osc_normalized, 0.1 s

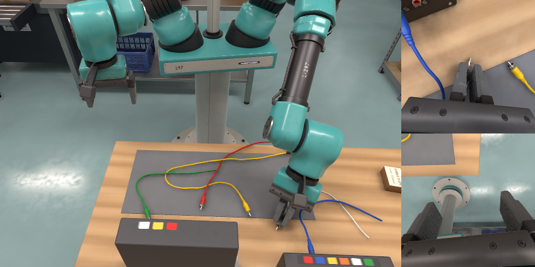R 564 -348 978, 0 0 -100, 0 -100 0, 94. L 850 26 822, 39 -34 -85, -66 -76 0, 9. Camera 1145 -199 1425, -69 8 -72, 12 99 0

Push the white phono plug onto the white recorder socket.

[0.000, 0.000, 0.000, 0.000, 0.000, 0.000, -1.00, 0.002, 0.008, 0.069, 0.000, -0.002, 0.014, 1.00]
